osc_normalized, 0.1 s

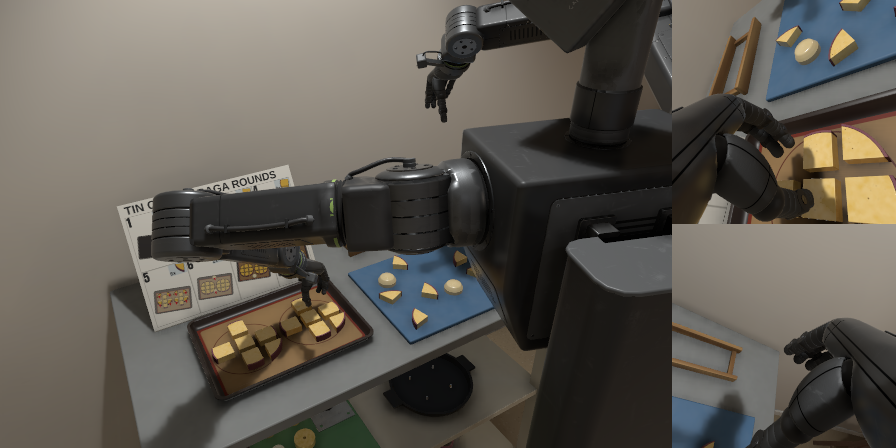R 568 22 430, 0 0 -100, 100 0 0, 81, tips 13 -10 103, 18 89 104, 3 90 105, -11 90 102, -24 88 86. L 433 328 76, -1 0 -100, -78 63 1, 38, tips 13 -14 104, 20 -65 106, 5 -64 105, -9 -34 54, -18 -32 49. Base. Camera -439 359 781, 85 -9 -51, -14 -99 -6

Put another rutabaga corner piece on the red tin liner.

[0.000, 0.000, 0.000, 0.000, 0.000, 0.000, -1.00, 0.000, 0.000, 0.000, 0.000, 0.000, 0.000, 0.000, 0.000, 0.000, 0.000, 0.000, 0.000, 0.000, 0.000, 0.000, 0.092, -0.123, 0.005, -0.003, -0.002, 0.066, 0.06, 0.000, 0.000, 0.000, 0.000, 0.000, 0.000, 0.000, 0.000, 0.000, 0.000, 0.000, 0.000, 0.000, 0.000, 0.000, 0.000, 0.000, 0.000]
